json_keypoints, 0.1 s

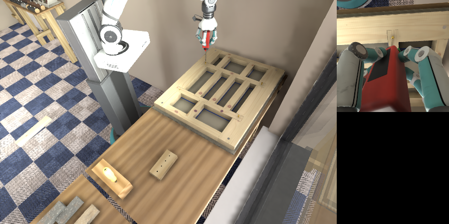R 522 289 222, -1 -1 -100, 96 27 -1, 39, tips 0 -30 147, 23 -6 145, 10 23 146, -19 19 146, -28 -13 147. Base. Camera 782 -794 900, -32 55 -77, 92 37 -11
{"arm": {"points": [523.3, 291.0, 342.4, 494.1, 281.3, 222.8, 550.8, 297.2, 222.2], "thumb": [0.0, -30.3, 146.9], "index": [23.3, -5.6, 145.3], "middle": [10.4, 22.6, 145.7], "ring": [-19.3, 19.1, 145.9], "little": [-27.8, -12.7, 146.7]}, "base": [0.0, 0.0, 0.000]}

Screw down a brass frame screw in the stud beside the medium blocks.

{"arm": {"points": [524.8, 296.1, 337.4, 502.0, 286.2, 218.0, 544.5, 298.1, 217.0], "thumb": [0.0, -4.2, 133.8], "index": [-4.6, 3.6, 126.3], "middle": [-1.6, -4.4, 127.7], "ring": [-4.3, -6.9, 127.9], "little": [6.2, -3.7, 126.6]}}
